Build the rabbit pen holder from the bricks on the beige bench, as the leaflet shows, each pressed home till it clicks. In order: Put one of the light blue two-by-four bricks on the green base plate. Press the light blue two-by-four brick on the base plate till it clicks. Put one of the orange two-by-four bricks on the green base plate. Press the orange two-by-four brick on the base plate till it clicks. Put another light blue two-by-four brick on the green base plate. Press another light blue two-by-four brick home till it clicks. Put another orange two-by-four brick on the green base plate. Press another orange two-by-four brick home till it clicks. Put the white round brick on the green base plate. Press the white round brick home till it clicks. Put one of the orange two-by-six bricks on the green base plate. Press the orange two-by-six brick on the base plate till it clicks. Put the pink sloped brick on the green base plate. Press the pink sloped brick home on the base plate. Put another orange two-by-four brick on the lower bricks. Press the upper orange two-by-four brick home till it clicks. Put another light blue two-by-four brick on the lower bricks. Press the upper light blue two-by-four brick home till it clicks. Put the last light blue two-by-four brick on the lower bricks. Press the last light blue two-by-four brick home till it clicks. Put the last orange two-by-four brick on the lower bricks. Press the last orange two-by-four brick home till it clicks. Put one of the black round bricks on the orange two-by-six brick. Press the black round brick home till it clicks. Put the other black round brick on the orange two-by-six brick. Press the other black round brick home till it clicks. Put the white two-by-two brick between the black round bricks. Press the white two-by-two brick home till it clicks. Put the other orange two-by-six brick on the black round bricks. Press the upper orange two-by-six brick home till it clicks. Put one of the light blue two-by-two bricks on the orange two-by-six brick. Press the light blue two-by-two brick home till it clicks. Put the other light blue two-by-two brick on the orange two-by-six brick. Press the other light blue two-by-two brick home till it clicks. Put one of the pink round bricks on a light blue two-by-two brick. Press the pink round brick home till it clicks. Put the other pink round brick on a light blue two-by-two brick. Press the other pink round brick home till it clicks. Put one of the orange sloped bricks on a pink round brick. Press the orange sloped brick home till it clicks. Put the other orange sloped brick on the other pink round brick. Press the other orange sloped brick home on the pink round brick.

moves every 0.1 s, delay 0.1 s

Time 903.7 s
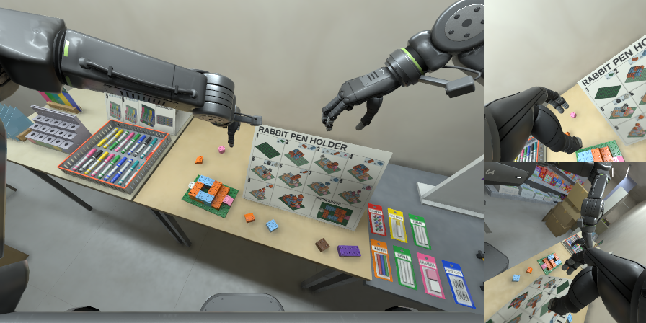C552 R552570330500600500400500507051t513508605i520571605m506571605r492534555l482533550e617546273 L492594348500600500487500401051t513493604i520428605m506429605r492466555l482468550e422520302 E500552

hold
hold
B501501498
B506503490
B513506479
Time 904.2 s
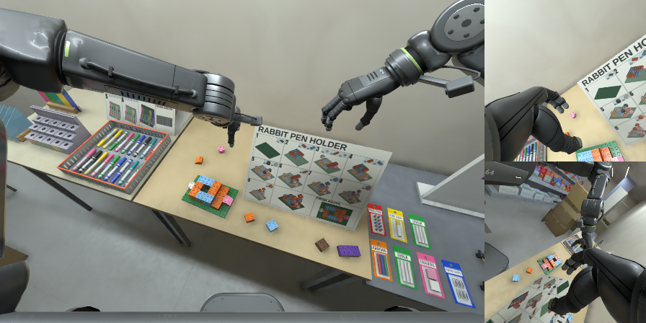C552 R552570330500600500400500507051t513508605i520571605m506571605r492534555l482533550e617546273 L492594348500600500487500401051t513493604i520428605m506429605r492466555l482468550e422520302 E500552

B519509469
B525511459
B531514450
B537516441
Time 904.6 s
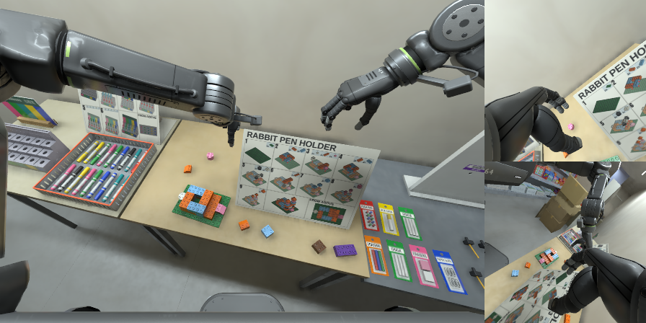C552 R552570330500600500400500507051t513508605i520571605m506571605r492534555l482533550e616546274 L492594348501600500487500401051t513493604i520428605m506429605r492466555l482468550e421520300 E500552

B541517434
B544518429
B547520425
B549520422
